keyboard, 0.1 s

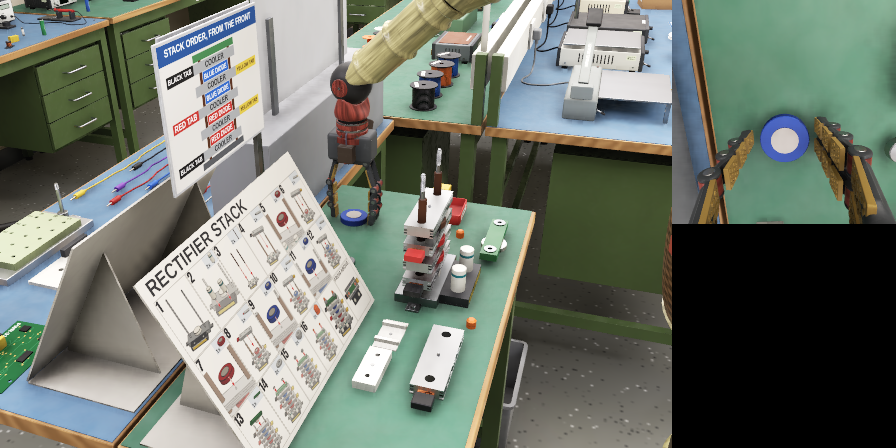R 21 679 1311, 1 100 0, 94 0 -35, 73. Camera 703, -1 48 88, 100 2 0

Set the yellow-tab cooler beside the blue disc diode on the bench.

> s1
